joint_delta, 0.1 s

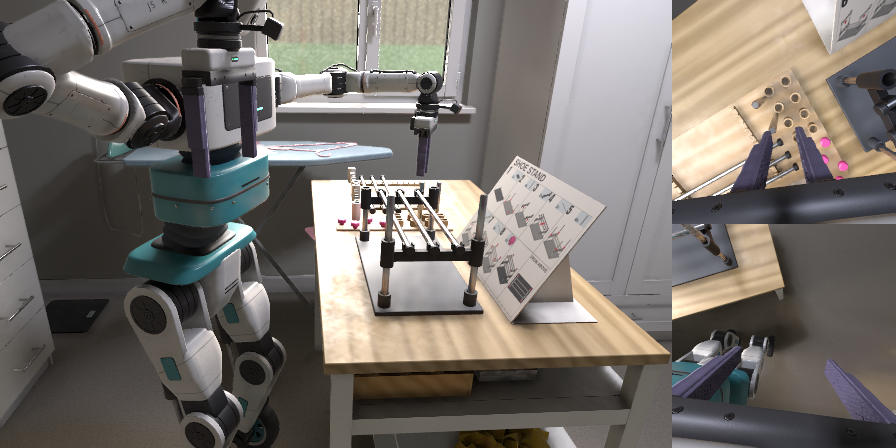R joints 140 70 -96 129 131 -110 66, 260 -279 366, 0 0 -100, 0 -100 0, 128. L joints 89 77 -87 85 90 -93 9, 439 511 171, -1 0 -100, 0 -100 0, 36. Torso joints 390. Base. Camera 679 -930 553, -31 88 -36, 94 34 2

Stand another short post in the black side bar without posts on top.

R501499499500500500500500 L524506461474502516468500 B500500500
